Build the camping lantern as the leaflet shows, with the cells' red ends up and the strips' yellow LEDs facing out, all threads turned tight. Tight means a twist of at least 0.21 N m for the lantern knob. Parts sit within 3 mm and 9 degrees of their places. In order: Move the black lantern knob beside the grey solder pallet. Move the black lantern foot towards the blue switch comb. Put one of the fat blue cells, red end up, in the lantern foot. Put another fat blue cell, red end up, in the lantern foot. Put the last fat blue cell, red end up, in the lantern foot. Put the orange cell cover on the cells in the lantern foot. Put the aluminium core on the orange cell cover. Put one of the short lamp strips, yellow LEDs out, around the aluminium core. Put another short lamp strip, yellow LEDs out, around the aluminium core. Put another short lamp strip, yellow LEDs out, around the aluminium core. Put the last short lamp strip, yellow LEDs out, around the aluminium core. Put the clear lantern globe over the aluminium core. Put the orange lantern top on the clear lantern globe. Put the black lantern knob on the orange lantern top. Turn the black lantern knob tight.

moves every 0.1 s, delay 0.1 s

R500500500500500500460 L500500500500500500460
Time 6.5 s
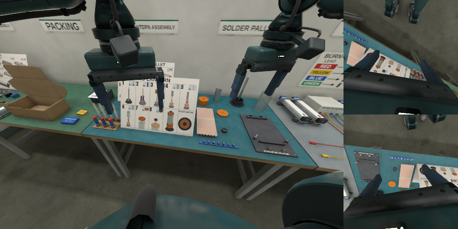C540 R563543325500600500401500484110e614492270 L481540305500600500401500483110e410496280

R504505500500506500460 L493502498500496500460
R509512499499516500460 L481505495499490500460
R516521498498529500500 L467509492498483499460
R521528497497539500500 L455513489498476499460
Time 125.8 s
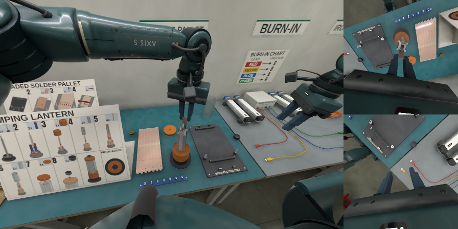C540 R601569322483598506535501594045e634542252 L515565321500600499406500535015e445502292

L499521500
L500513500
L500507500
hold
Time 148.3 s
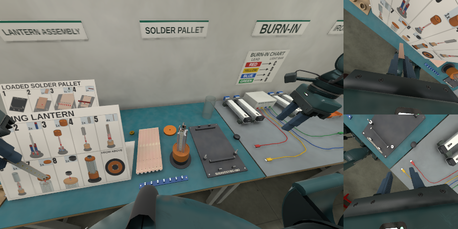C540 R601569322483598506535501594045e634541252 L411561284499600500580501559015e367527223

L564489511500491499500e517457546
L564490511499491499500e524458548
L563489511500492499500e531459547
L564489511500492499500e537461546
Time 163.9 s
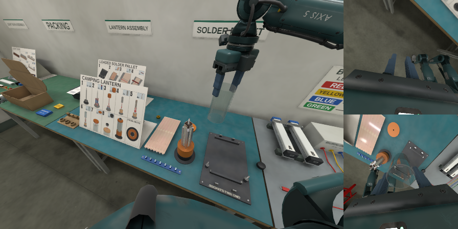C540 R544544334500600500591500540064e606505294 L375569283500598517600500500025e369547205

R452466474
R452469474
R461482479
R478504489500500500500e486492502
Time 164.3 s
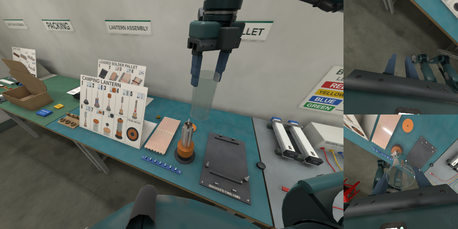C540 R525531324500600500591500541064e591494297 L375570283500598517600500500025e369547205

R492515496
R499511499
R500503500
hold
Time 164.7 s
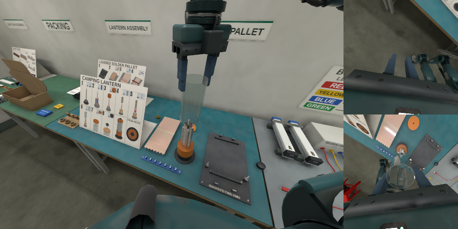C540 R517533320500600500591500541064e588492298 L375570283500598517600500500025e369547205

hold
R502505508
R504511514
R503520512
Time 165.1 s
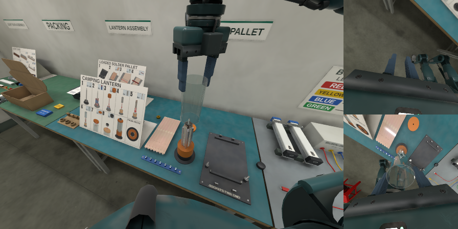C540 R517533321500600500591500541064e588493299 L375570283500598517600500500025e369547205

R502526506
R500530502
R500532500
R500535500
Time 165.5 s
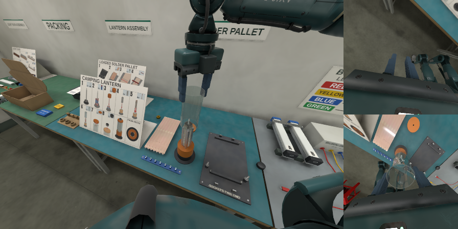C540 R518545324500600500591500541064e589497301 L375570283500598517600500500025e369547205

R501538499
R501541498e503512505
R501542498
R501536498500501500500
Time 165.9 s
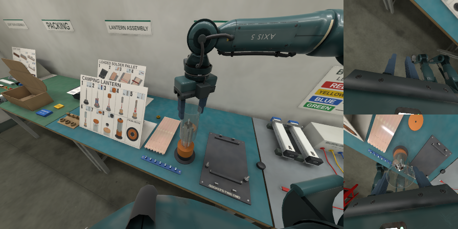C540 R518560324500600500591500541064e591503304 L375570283500598517600500500025e369547205

R500527499
R500514500
hold
hold
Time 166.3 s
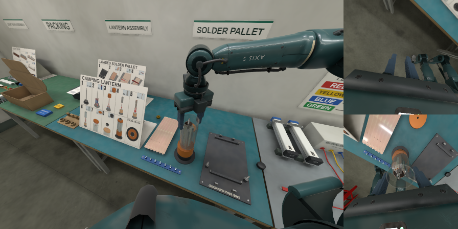C540 R518572323500600500592500540064e591507306 L375570283500598517600500500025e369547205

hold
hold
R498503501498500499500
R497506502496500499500
R497507502
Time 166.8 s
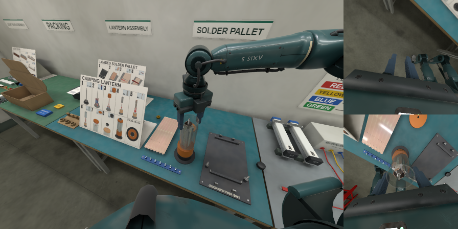C540 R518572323500600499592500540064e591508306 L375570283500598517600500500025e369547205

R499505501
hold
hold
R500501500
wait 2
R499501502
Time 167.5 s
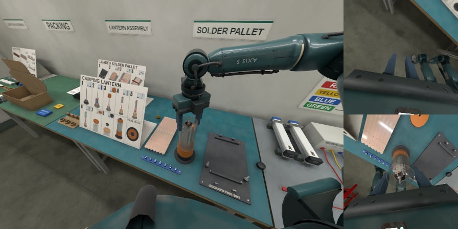C540 R518574324501600496592501540064e590509307 L375570283500598517600500500025e369547205

R498501503
R498501503
R499501502502500501500
R501500500503500501500
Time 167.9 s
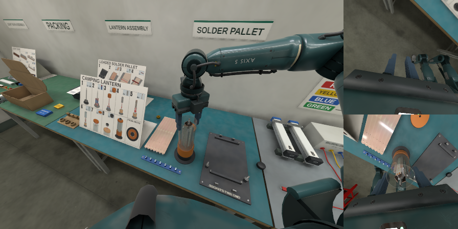C540 R517575325501600496592501540064e589509308 L375570283500598517600500500025e369547205

R501500498503500502500
R502501497503500501500
R502502497
R501502498
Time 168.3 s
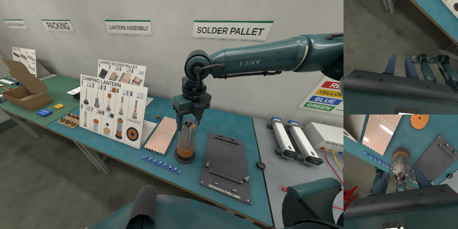C540 R517575324499600500591501540064e591509307 L375570283500598517600500500025e369547205

hold
hold
R501501499499500500523
hold
R500501500
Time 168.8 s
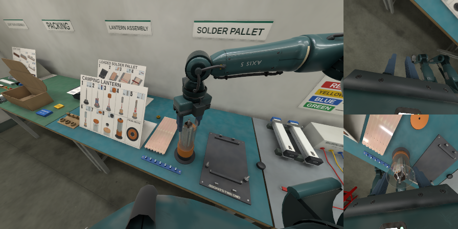C540 R518575323499600501591500541068e591509306 L375570283500598517600500500025e369547205

hold
hold
hold
R500494500
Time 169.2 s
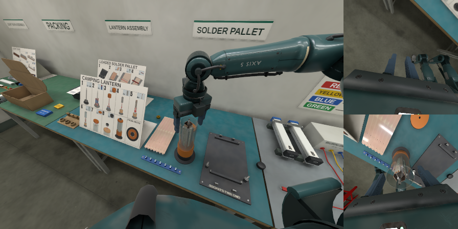C540 R518575323499600500591501541087e591509306 L375570283500598517600500500025e369547205

R500483500
R500473500
R500468500500500499500e498485494
R501469507e497487495
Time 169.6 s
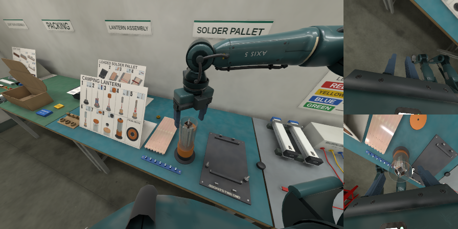C540 R518569323499600500591501540087e591507305 L375570283500598517600500500025e369547205

R504476519e497492497
R509490534
R513505547
R514520552500497500500
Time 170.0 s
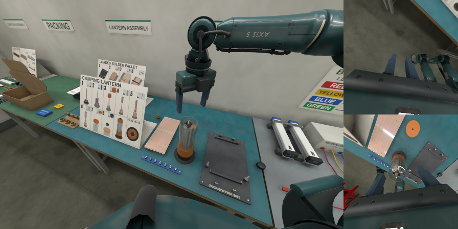C540 R520559334500600500591500540087e590503304 L375570283500598517600500500025e369547205

R513529550500493500500
R511538544500487500500
R508547534501480500500
R505555525501475501500e494526511
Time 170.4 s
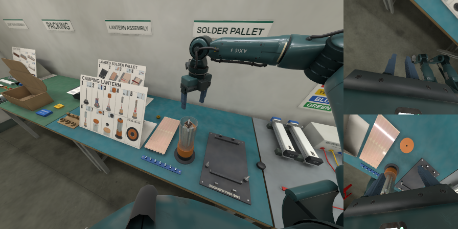C540 R526572354500600499585500553087e587512310 L375569283500598517600500500025e369547205

R503558519501472501500
R501558516501471500500
R501557514501471500500
R501549512501475501500
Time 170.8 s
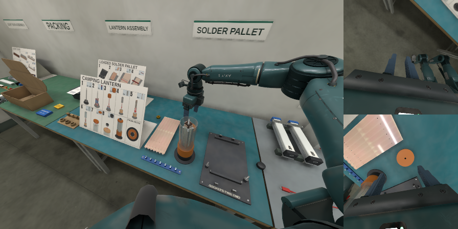C540 R527597361501600499557501582087e584524314 L375570283500598517600500500025e369547205

R501536508501482501500
R500521505501489500500
R499509502
hold
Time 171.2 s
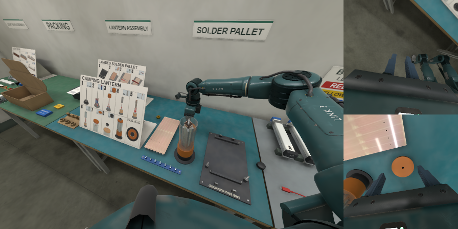C540 R527610365500600499536500593087e581533316 L375570283500598517600500500025e369547205

hold
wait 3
R501499500
hold
hold
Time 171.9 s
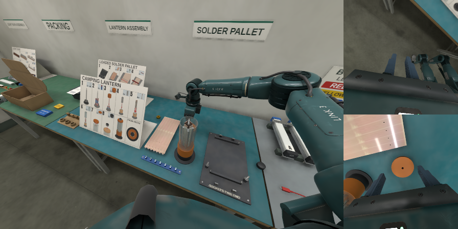C540 R527610365500600500536500593087e581533316 L375570283500598517600500500025e369547205

hold
R502509501500500500507
R505517502
R505522502
R502521501
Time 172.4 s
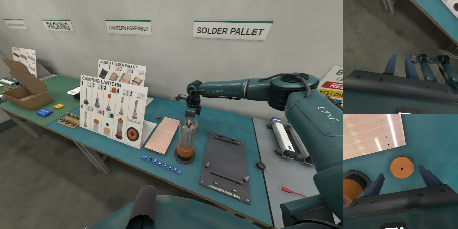C540 R528613365500600500536500593094e581535316 L375570283500598517600500500025e369547205

R500518500
R500514500
hold
R500502500
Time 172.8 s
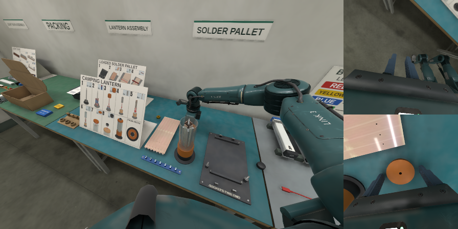C540 R529621365500600500536500593094e580539317 L375570283500598517600500500025e369547205

hold
hold
R500500500500500500473
hold
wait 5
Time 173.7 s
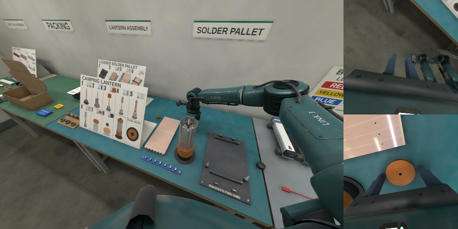C540 R529621365500600500536500593087e580539317 L375570283500598517600500500025e369547205

hold
hold
hold
R500494500
R500483500
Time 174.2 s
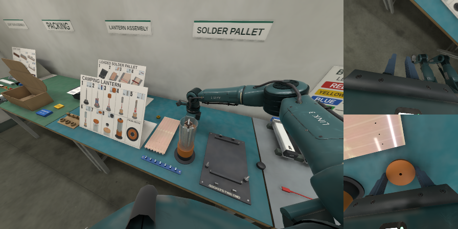C540 R529621365500600500536500593072e580539317 L375570283500598517600500500025e369547205

R500467497500502501500e508479497
R500454491500506500500
R500445485500511500500
R500443480499514500500
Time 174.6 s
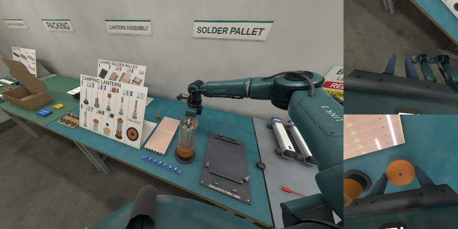C540 R529609364500600500540500592072e583531315 L375570283500598517600500500025e369547205

R501442478499515500500
R501441478499516500500
R501442477499516499500
R500442476499517499500e508471487
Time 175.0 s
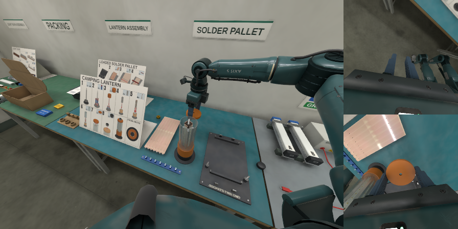C540 R529584355499600501559500581072e590519311 L375569283500598517600500500025e369547205

R501446471499518500500e509472485
R501452462499519500500e513475482
R502467453499520500500e516482481
R502486446499520499500e518488482
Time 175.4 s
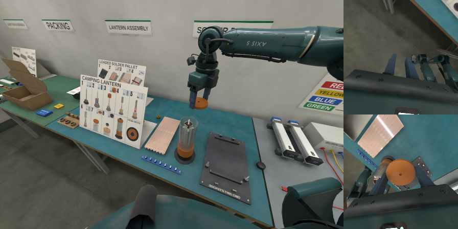C540 R529561343500600501578500563072e595508304 L375570283500598517600500500025e369547205

R502501450499516499500
R501507463499511500500
R500507478499507500500
R500504490
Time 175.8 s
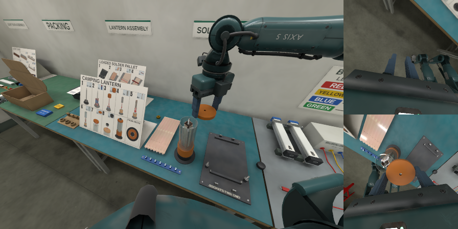C540 R530558325500600501590499544072e601505298 L375569283500598517600500500025e369547205

hold
hold
hold
hold
R489500503
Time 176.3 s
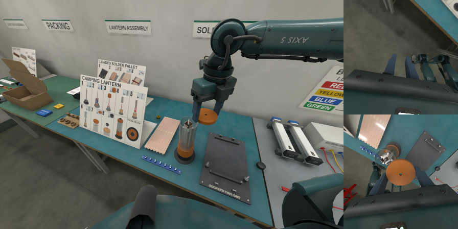C540 R530560320500600500591500540072e602505297 L375570283500598517600500500025e369547205

R478501505
R470503506
R471505506
R481509504
